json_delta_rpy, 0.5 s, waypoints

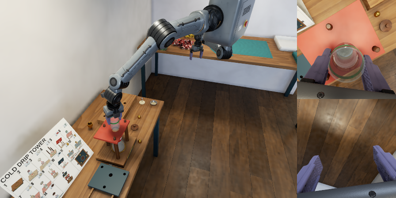R 329 -380 910, 0 0 -100, 58 82 0, 94. L 269 748 998, 23 -8 -97, -34 -94 0, 56. Base. Camera -370 1240 1763, 49 -61 -62, -79 -62 -1

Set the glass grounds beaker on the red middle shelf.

{"right": {"position": {"x": 0.1, "y": 0.3, "z": 0.0}}, "left": {"position": {"x": 0.7, "y": 0.6, "z": -11.5}, "grip": 0.48}, "base": {"forward": -0.1, "left": 0.1, "turn_left": 0.0}}
